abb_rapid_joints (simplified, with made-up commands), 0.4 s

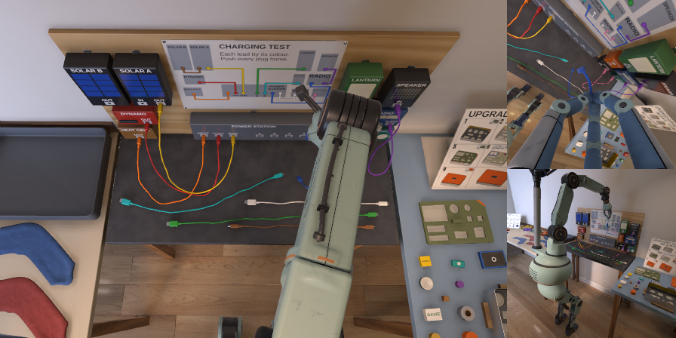R joints 12 6 88 3 55 61, 533 -102 1192, 38 -7 -92, 25 -95 17, 0, tips 0 -7 149, 8 4 148, -2 7 145. Torso joints 263. Base. Camera 178 31 1877, 35 2 -94, 9 -100 1
MoveAbsJ [11.6,5.9,87.9,2.7,55.3,61.1], v10, fine, tool0;
g_MoveTo 0.0;
Set_thumb [0.0,-6.5,148.6];
Set_index [7.9,4.2,148.0];
Set_middle [-1.7,6.7,144.7];
Set_torso [262.7];
Set_base [0.0,0.0,0.0];

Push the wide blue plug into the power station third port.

MoveAbsJ [8.7,5.6,98.4,1.9,52.1,68.0], v300, fine, tool0;
g_MoveTo 14.6;
Set_thumb [0.0,13.8,136.7];
Set_index [-15.0,-8.8,131.7];
Set_middle [12.8,-7.8,132.8];
Set_base [-0.1,0.1,0.0];
